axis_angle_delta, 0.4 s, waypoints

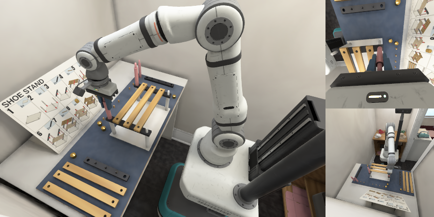R 550 78 1081, 0 0 -100, 100 -1 0, 18. Base. Camera 198 428 1572, 20 -64 -74, -93 -35 6

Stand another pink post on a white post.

position: 0.0 0.0 -0.1; gripper: 3.1
base: 0.0 0.0 0.0
